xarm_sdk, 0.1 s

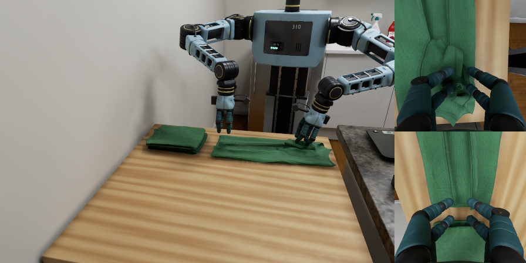R 512 -139 935, 6 1 -100, 98 20 6, 23, tips 19 -20 131, 19 20 131, -19 20 131, -19 -20 131. L 405 140 889, 1 -31 -95, -98 -19 5, 24, tips 19 20 131, 19 -20 131, -19 -20 131, -19 20 131. Base. Camera 1530 210 1425, -82 -38 -43, -41 91 -2
right.set_servo_cartesian([512.4, -139.3, 934.5, 176.3, 0.0, 101.6])
right.set_gripper_position(179)
right.move_thumb(18.7, -19.9, 130.8)
right.move_index(18.6, 19.8, 131.0)
right.move_middle(-18.6, 19.8, 131.0)
right.move_ring(-18.6, -20.0, 131.1)
left.set_servo_cartesian([405.5, 140.2, 889.5, 176.7, -18.0, -78.2])
left.set_gripper_position(180)
left.move_thumb(18.5, 20.2, 130.6)
left.move_index(18.6, -19.7, 130.9)
left.move_middle(-18.6, -20.0, 131.2)
left.move_ring(-18.6, 19.8, 130.8)
base.move(0.0, 0.0, 0.0)

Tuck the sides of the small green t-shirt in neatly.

right.set_servo_cartesian([512.4, -139.6, 934.5, 176.3, 0.0, 101.6])
right.move_thumb(18.7, -20.0, 130.8)
right.move_index(18.6, 19.9, 131.0)
right.move_middle(-18.6, 19.9, 130.9)
right.move_ring(-18.6, -20.1, 131.0)
left.set_servo_cartesian([406.5, 140.4, 887.3, 176.8, -18.0, -78.2])
left.set_gripper_position(165)
left.move_thumb(18.5, 19.2, 130.6)
left.move_index(18.6, -16.7, 129.9)
left.move_middle(-18.6, -16.0, 130.2)
left.move_ring(-18.6, 16.8, 129.8)
base.move(0.1, 0.0, 0.0)
